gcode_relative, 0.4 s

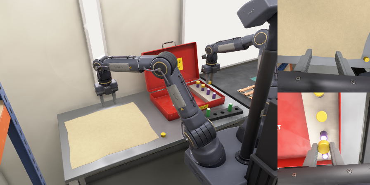R 499 -188 137, 0 1 -100, 0 -100 -1, 26. L 422 514 225, 0 0 -100, -1 -100 0, 50. Base. Camera -533 676 826, 82 -28 -50, -37 -93 -8

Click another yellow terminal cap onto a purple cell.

T1 G91 G1 X0.0 Y0.6 Z-45.1 A-0.5 B-0.5 C0.0 S0.0
